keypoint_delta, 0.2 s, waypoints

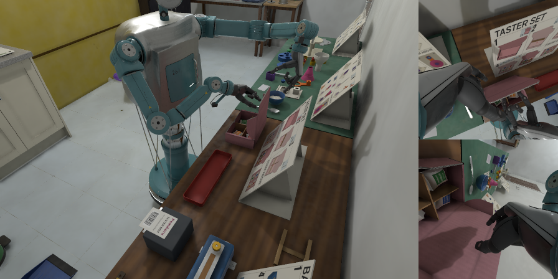R 199 588 943, 79 46 -41, 46 0 89, 31, tips 15 15 125, 15 79 125, 6 43 74. L 298 498 970, -79 60 -10, -61 -75 25, 61, tips 15 5 124, 15 -99 125, 6 -43 74. Base. Camera 772, -2 65 76, 100 2 0

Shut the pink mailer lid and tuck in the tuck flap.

R500500500502500505498500497t500500500i500500500m500500500 L504531502500475455483481484t500500500i500500500 B500500500
